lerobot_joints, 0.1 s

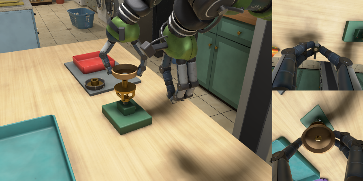R joints -40 31 57 -36 -69 -113, 583 120 983, 0 0 -100, -95 32 0, 68, tips 0 -42 145, 12 43 147, -12 43 146. L joints 23 13 88 41 -108 87, 524 334 1012, 0 0 -100, 15 -99 0, 9, tips 0 11 145, 12 -15 147, -12 -15 147. Torso joints 820. Base. Camera 748 782 1292, -25 -84 -49, -96 29 -1
{"right_j1.pos": -40.0, "right_j2.pos": 30.9, "right_j3.pos": 56.8, "right_j4.pos": -36.3, "right_j5.pos": -68.6, "right_j6.pos": -113.5, "right_grip.pos": 54, "right_thumb_x.pos": 0.0, "right_thumb_y.pos": -42.2, "right_thumb_z.pos": 145.2, "right_index_x.pos": 11.5, "right_index_y.pos": 42.6, "right_index_z.pos": 146.6, "right_middle_x.pos": -11.5, "right_middle_y.pos": 43.5, "right_middle_z.pos": 146.4, "left_j1.pos": 22.9, "left_j2.pos": 13.5, "left_j3.pos": 87.9, "left_j4.pos": 41.0, "left_j5.pos": -107.7, "left_j6.pos": 86.5, "left_grip.pos": 7, "left_thumb_x.pos": 0.0, "left_thumb_y.pos": 11.2, "left_thumb_z.pos": 144.7, "left_index_x.pos": 11.5, "left_index_y.pos": -15.1, "left_index_z.pos": 147.0, "left_middle_x.pos": -11.5, "left_middle_y.pos": -14.6, "left_middle_z.pos": 146.6, "t1.pos": 820.1, "forward.pos": 0.0, "left.pos": 0.0, "turn_left.pos": 0.0}

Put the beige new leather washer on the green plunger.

{"right_j1.pos": -39.8, "right_j2.pos": 31.9, "right_j3.pos": 50.6, "right_j4.pos": -37.6, "right_j5.pos": -64.3, "right_j6.pos": -110.2, "right_grip.pos": 42, "right_thumb_x.pos": 0.0, "right_thumb_y.pos": -30.4, "right_thumb_z.pos": 143.6, "right_index_x.pos": 11.5, "right_index_y.pos": 33.1, "right_index_z.pos": 145.7, "right_middle_x.pos": -11.5, "right_middle_y.pos": 34.0, "right_middle_z.pos": 145.7, "left_j1.pos": 22.9, "left_j2.pos": 13.5, "left_j3.pos": 88.0, "left_j4.pos": 41.0, "left_j5.pos": -107.7, "left_j6.pos": 86.5, "left_grip.pos": 0, "left_thumb_x.pos": 0.0, "left_thumb_y.pos": 2.3, "left_thumb_z.pos": 140.9, "left_index_x.pos": 11.5, "left_index_y.pos": -6.8, "left_index_z.pos": 143.7, "left_middle_x.pos": -11.5, "left_middle_y.pos": -6.2, "left_middle_z.pos": 143.3, "t1.pos": 820.2, "forward.pos": 0.0, "left.pos": 0.2, "turn_left.pos": 0.0}
